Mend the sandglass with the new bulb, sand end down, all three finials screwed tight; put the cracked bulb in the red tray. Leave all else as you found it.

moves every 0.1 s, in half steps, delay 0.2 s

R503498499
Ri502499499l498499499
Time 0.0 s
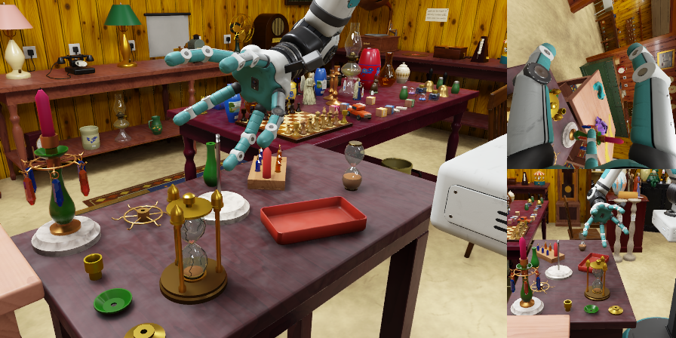C522 R489539393437531429422472557158t500410647i585472647m553573647r447573647l415472647e575439396

Ri510497495l490497495
Ri519494489l481494489
Ri518494489l482494489
Ri516495489l484495489
Ri512496491l488496491
hold
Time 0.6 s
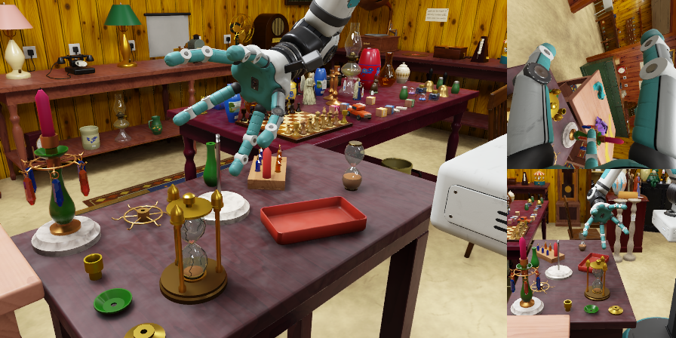C522 R489539393437531429422472557158t500410647i605466636m553573647r447573647l395466636e575439396

hold
hold
R502498501496500494500t500504500m498497500r502497500
R502500501494500484500t500507500m496494500r504494500
R500502500491502476500t500510500m494492500r506492500
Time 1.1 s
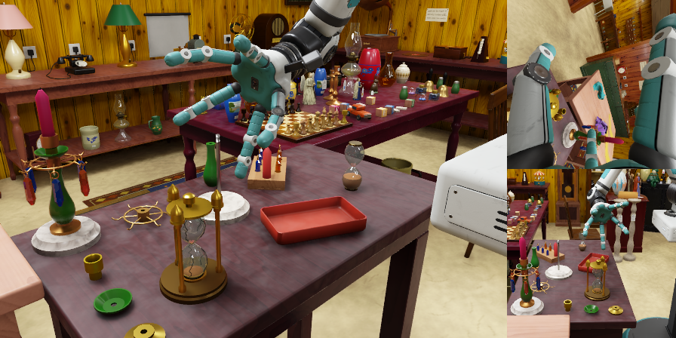C522 R489539394438531428422475557158t500411647i613463629m552572647r448572647l387463629e575439396

R499502497488502468500t500510500m494492500r506492500
R496502498487504461500t500509500m494492500r506492500
R495502497486506454500t500507500m494491500r506491500
R495500497488510450500t500505500m494491500r506491500
R496502498490512449500t500505500m494491500r506491500
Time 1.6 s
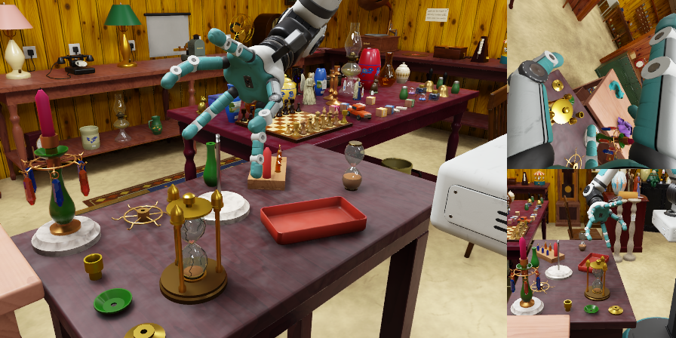C522 R487540393448542426421508561131t500426647i613463629m543559647r457559647l387463629e574439395

R496502498492514450500t500506500m493491500r507491500
R495502497494516451500t500507500m493491500r507491500
R495502497498518453500t500508500m493491500r507491500
R495500496498520453500t500508500m497496500r503496500
R495500496500522453500t500508500m497496500r503496500
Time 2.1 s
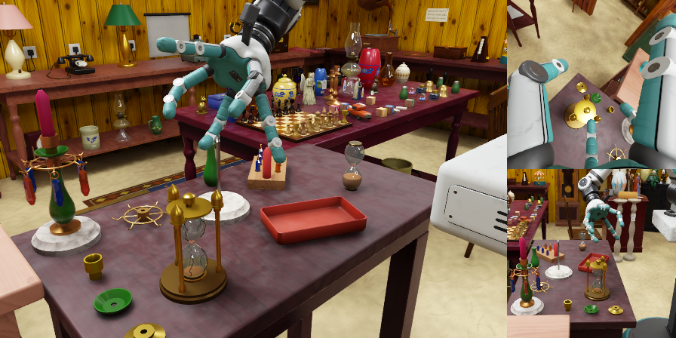C522 R486542393462560429443545569103t500435647i613463629m533546647r467546647l387463629e573438392

R495502497501524454500t500508500
R493500497502526457500t500499500m500499500r500500499
R495500497506530459500t500507499i499500501m495493499r505493499l501500501
R495500496508532460500t500501500i500500499m499499500r501499500l500500499
R495502496508534460500t500505500
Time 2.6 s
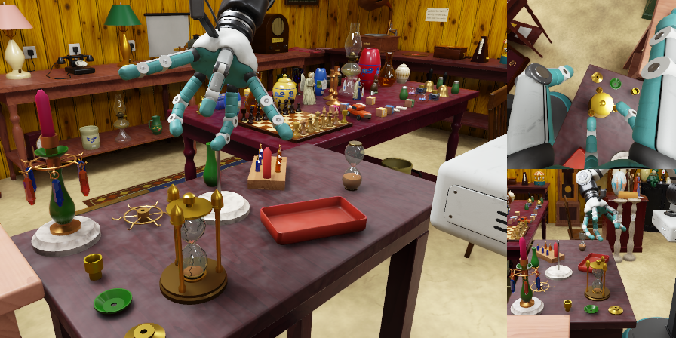C522 R484543392475574438485560578091t500443647i613463629m531542647r469542646l387463629e571438388

R495504496510536460500
R495504496511536463500i504499497l496499497
R495502496510534469500i504499496r499501500l496499496
R497502497509530476500
R501500498508522484500i501500499l499500499
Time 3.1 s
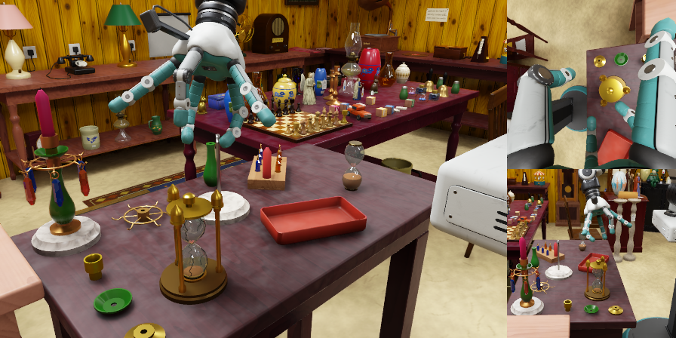C522 R482545391486586452532550580087t500448647i612464630m530541647r470541647l388464630e570437384

R501500498505516489500
R502498501503508495500
R502498501501502498500
hold
hold
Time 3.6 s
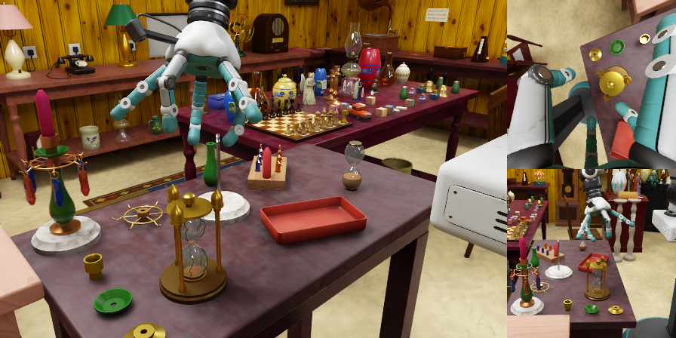C522 R481545391489590457547543577087t500448647i613463629m530541647r470542647l387463629e569437383

hold
hold
R505496498
R507496499
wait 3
R504500500502506496500t500504500m498497500r502497500
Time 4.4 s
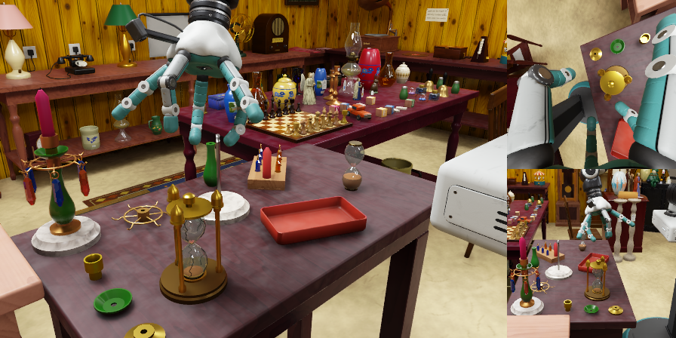C522 R482545391489590457547543577087t500448647i613463629m530541647r470542647l387463629e570437383

R506504501503512493500t500507500m496494500r504494500
R505508503506518492500t500510500m494491500r506492500
R507510503508526488500t500511500m493490500r507491500
R512514503509534485500t500512500m493490500r507490500
R514516504512540484500t500511500m493490500r507490500
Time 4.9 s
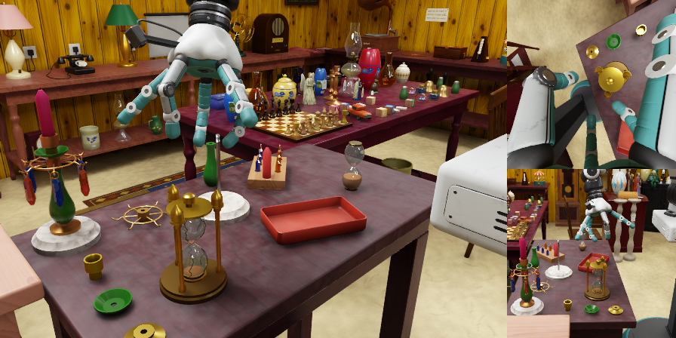C522 R483547392490592462560536571068t500458647i613463629m525534647r475535647l387463629e570437382

R513518506514542484500t500511500m493490500r507490500
R513518506514542484500t500511500m493491500r507490500
R513518506513544486500t500506499m496495499r504495499
R513518506512544488500t500505499m497496499r504495499
R514520504513544491500t500505498i499500501m497495498r503496498l501500501
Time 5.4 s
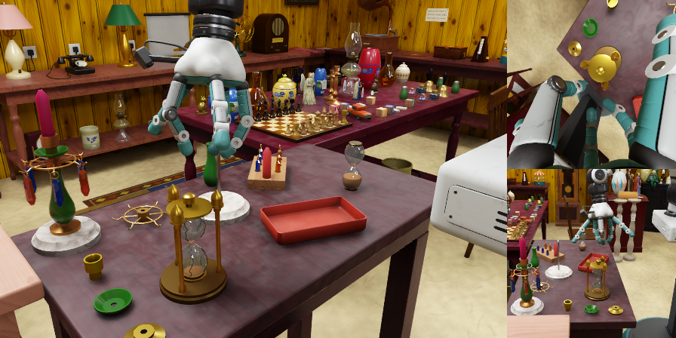C522 R486553394492597478588518544035t500474647i613464629m515521647r485521647l387463629e571436379

R511522505512546492500t500501500i500499500m499499500r501499500l500500501
R511524505511546494500t500501500i499500500m499499500r501499500
R510526502511544494500t500505498i497501503m497496498r503496498l503501503
R508524502511538496500t500500501i500501500m500501500r500500501l501500500
R506522501507532499500i501500499l499500499
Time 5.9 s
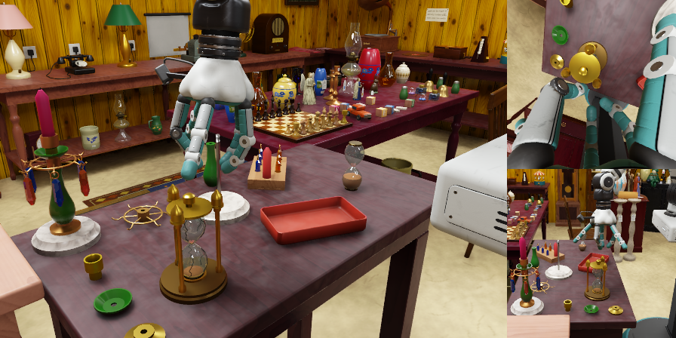C522 R488560396493599492600508504027t500478646i612463630m513517646r487518646l388464630e570436377

R504518500504526500500
R503512499504518500500r499501500
R503506499503508499500i502499498l496499496
Rl497499497
hold
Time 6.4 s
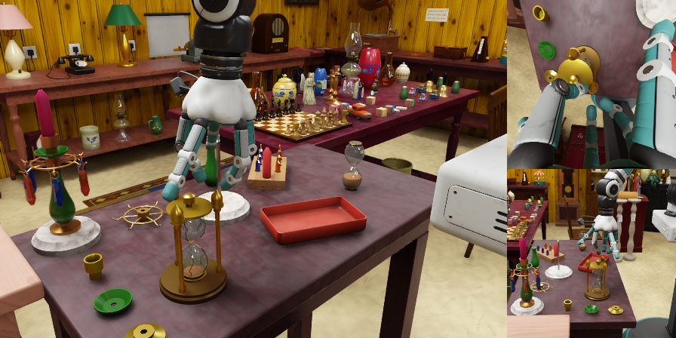C522 R488565396493600498598507484029t500477647i609465633m513519646r487519646l389464631e568437377

Ri504499496
R504500502
R504514502
R504530502i502499498
R502532501
R503524499
R503512499i504499496
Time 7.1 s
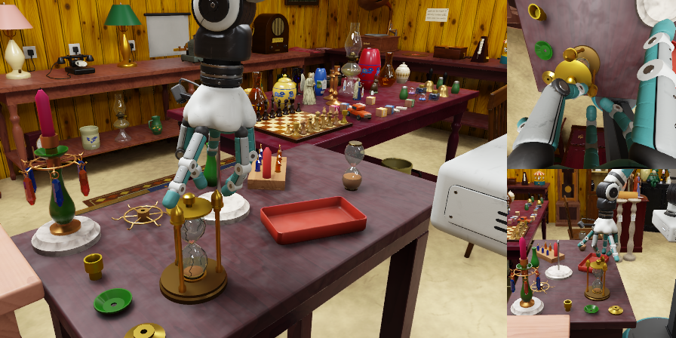C522 R488569396493600498599506484030t500477647i609465633m513519646r486519646l389464631e565438378

R504502500
hold
hold
Rt500502499i503499497m500499500r501499500l498499498
Rt500506499m498496500r503496500
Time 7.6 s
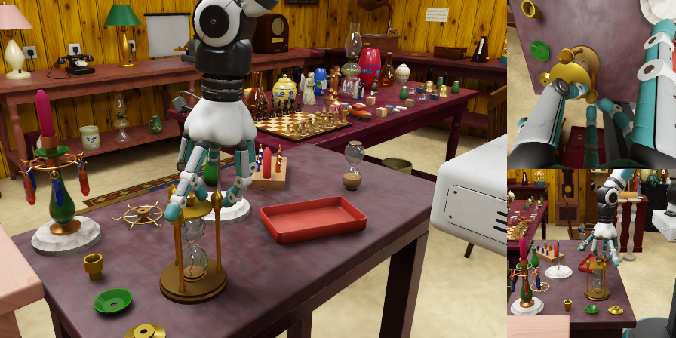C522 R489572396493600498599506484029t500478647i610465632m513519646r486519646l389464631e564439378

R503498499500498500500t500509500m496494500r505493500
Rt500510500m494492500r506491500
Rt500501499m499498499r501498499
R503498499500498500500t500505496i501499499m498497497r503497497l502500501
Rt500511492i498500501m495493494r505493493l504501504
R502498501502496501500t500514491i495501504m493491494r507490493l507502506
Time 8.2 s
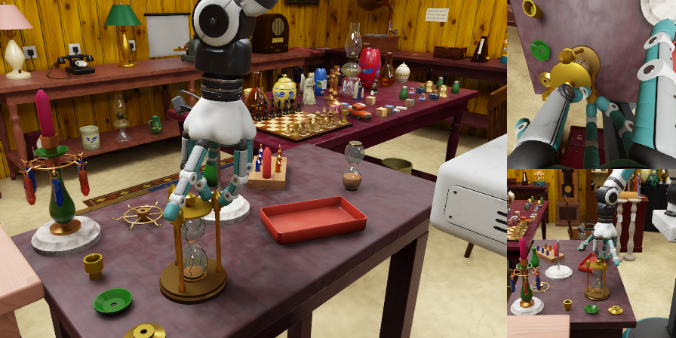C522 R488572396493600498599506486016t500484646i610464632m510513646r490513646l388464630e564439378

R504496500502490501500i494502505l507502505
R504496500502482501500i494502505l506502505
R504496500502470501500i494502505l506502505
R503496499502460501500l506502504
R503498499502456501500l503501502
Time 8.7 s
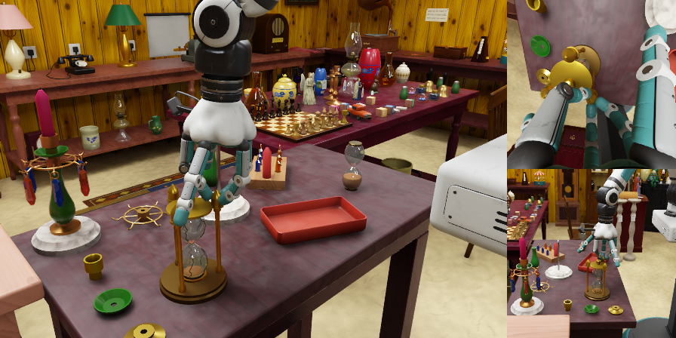C522 R488572396493600499600507500013t500486645i603466638m508512645r491512645l397466638e564439378

R504496500504456502500t500512493l502501501
R504496500504462502500l503501502
R503498499502472501500
R503498499500484500500
hold
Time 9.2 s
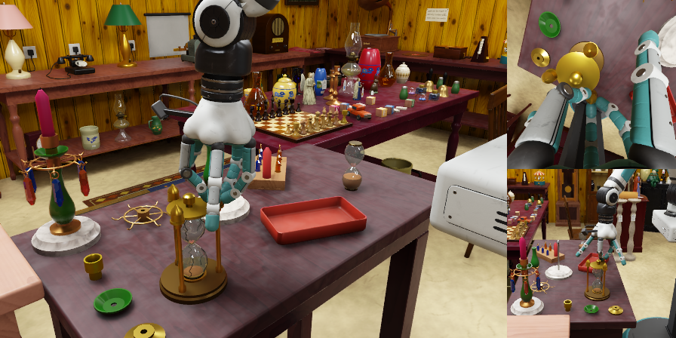C522 R488572396493600499593507536013t500486645i599467640m508512645r491512645l403468642e564439378

hold
R504496500504458502500
R504496500506414501500
R503498499508398502500
R503498499507396503500m495491495
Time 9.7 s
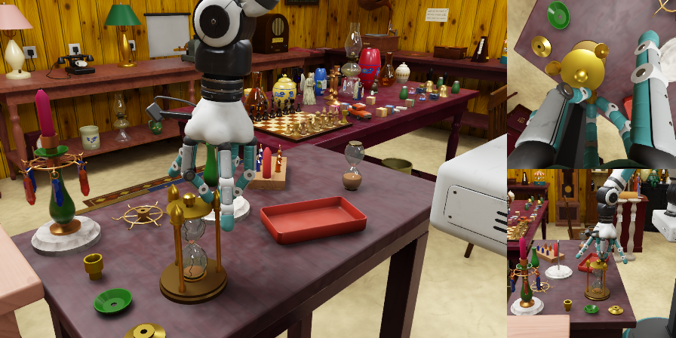C522 R488572396493600498575506566013t500486645i599467640m508512645r491511645l404469643e564439378

R504496500505396503500
R504498502506396501500
R502498501508396502500m494491493
R503498499508398502500
R504498500508398502500
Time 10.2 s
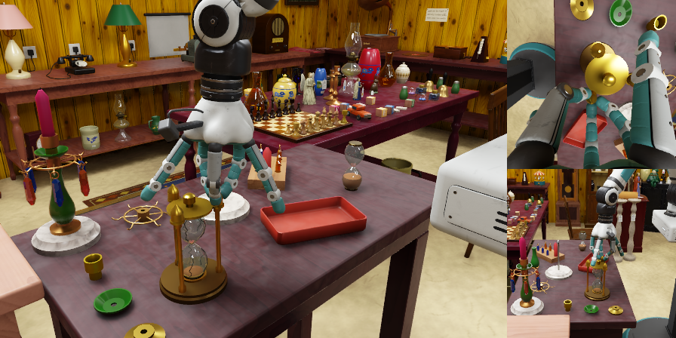C522 R488572396493600498486501599013t500486645i599467640m509512645r492512645l404469643e564439378

R504498502507396503500
R502496501507396503500
R502496501508396502500
R502498501508396502500
R502498501508396502500
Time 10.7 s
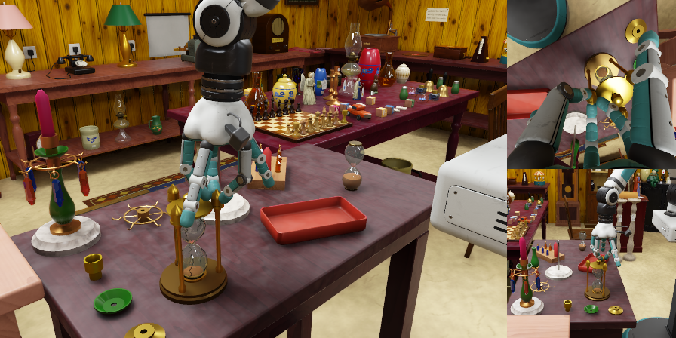C522 R488572396493600498410494542013t500487645i599467640m509512645r492512645l404469643e564439378

R502498501508396502500
R502498501507396503500t500511494m493490493r505490494
R502496501505396503500
R503496499508396502500
R503498499508396502500
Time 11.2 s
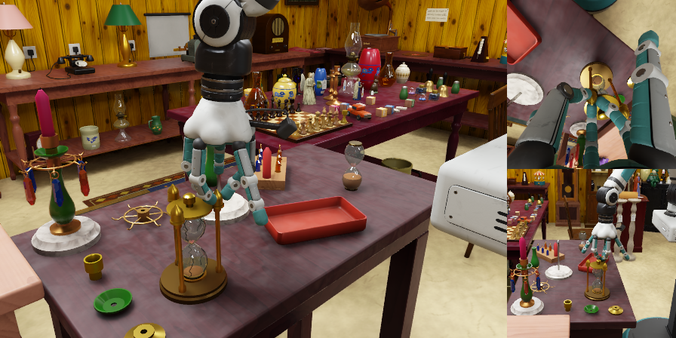C522 R489572396493600498416493447013t500487645i599467640m509512645r491512645l404469643e564439378

R502498501507398503500
R502498501505398503500
R503498499508396502500
R503498499508396502500r507489493
R503498499505396503500
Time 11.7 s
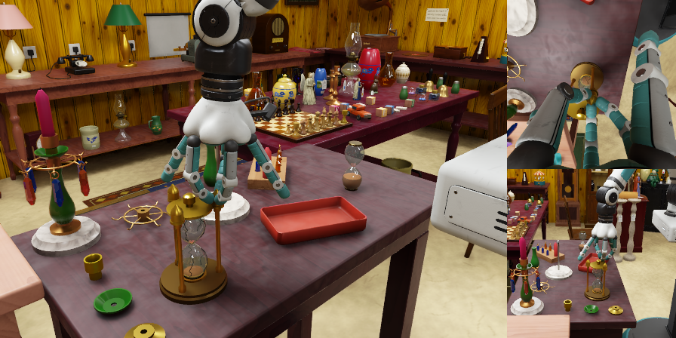C522 R488572396493600499498499400013t500487645i599467640m508512645r491512645l404469643e564439378

R503498499505396503500
R503498499508396502500
R503498499508398502500
R503498499504430502500
R504498502502472501500
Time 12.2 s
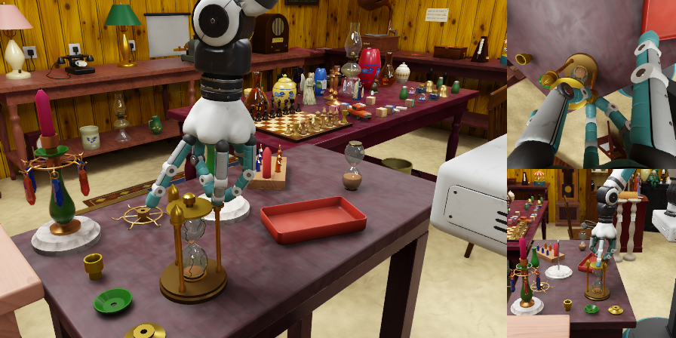C522 R488572396494600499583505444012t500486645i599467640m508512645r491511645l404469643e564439378

hold
R503498499
Rt500511494m496492495r507492494
Rt500505498m498496498r503496498
Rt500499500m500501500r499500500
hold
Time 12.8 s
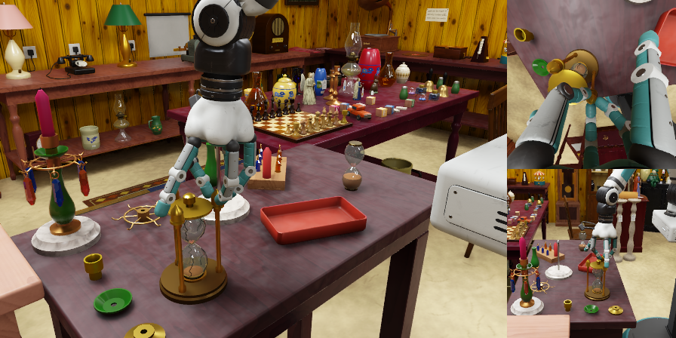C522 R488572396493600499589505455013t500486646i599467640m508512645r491511646l404469643e564439378

R503498499499502502500m500501500r499501500
R503496499499510502500t500500499m501501500
R503492499498524499500t500499500r499501500
R503492499496550498500t500499499
R503496499494580499500
R503498499494596499500t500498500i506498495r500502500l492498495
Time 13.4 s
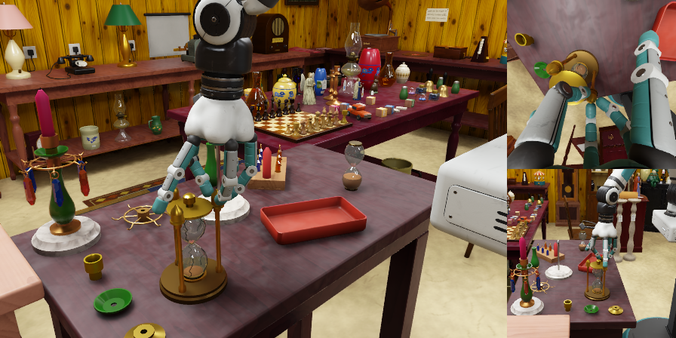C522 R488571396493600498582505442017t500484645i599467640m509513645r489513646l405469643e565439378

R502498501494602499500t500498501i509497493m501502501l490497493
R502498501492602498500t500498502i507498495m502502502r499502501
R503498499493600497500t500498501l495498496
R503498499495600497500i504499496r499501501l490497492
R503498499494602499500i505499495
